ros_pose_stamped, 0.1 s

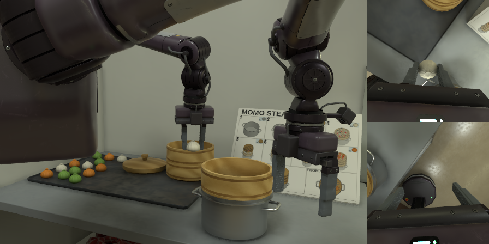R 473 -176 182, 0 0 -100, 0 -100 0, 110. L 464 278 179, 3 11 -99, 97 -26 0, 41. Base. Camera 61 -628 400, 37 92 -15, 93 -38 1
right_pose: {position: {x: 0.4729, y: -0.1764, z: 0.1819}, orientation: {x: 1.000, y: 0.000, z: -0.001, w: 0.000}}
right_gripper: {position: 0.1100}
left_pose: {position: {x: 0.4638, y: 0.2776, z: 0.1787}, orientation: {x: -0.792, y: -0.608, z: -0.043, w: 0.034}}
left_gripper: {position: 0.0405}
base: {forward: 0.0000, left: 0.0000, turn_left: 0.000}

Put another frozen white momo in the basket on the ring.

right_pose: {position: {x: 0.4729, y: -0.1769, z: 0.1823}, orientation: {x: 1.000, y: 0.000, z: 0.000, w: 0.000}}
left_pose: {position: {x: 0.4839, y: 0.2312, z: 0.1972}, orientation: {x: -0.793, y: -0.607, z: -0.042, w: 0.031}}
left_gripper: {position: 0.0306}
